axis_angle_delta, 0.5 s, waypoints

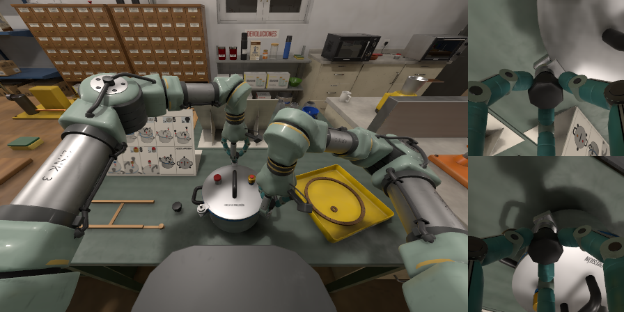R 349 -102 167, 0 0 -100, 6 100 0, 29, tips 0 -23 146, 19 11 146, -20 12 146. L 556 -4 166, 0 0 -100, -99 12 0, 30, tips 0 23 146, 20 -12 146, -20 -11 146. Base. Head 0 42. Camera 110 -1 569, 74 0 -68, 0 -100 0

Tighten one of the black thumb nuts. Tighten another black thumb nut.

right position: 0.1 0.0 0.0; rotation: 0.00 0.00 -1.00 8.6; gripper: 1.5; thumb: 0.0 1.2 -0.5; index: -1.5 -0.7 -0.7; middle: 1.2 -1.3 -0.8
left position: 0.0 0.0 0.1; rotation: 0.01 0.00 -1.00 8.5; gripper: 1.5; thumb: 0.0 -1.2 -0.5; index: -1.4 1.1 -0.7; middle: 1.5 0.7 -0.8
base: 0.0 0.0 0.0
head: -0.1 0.0
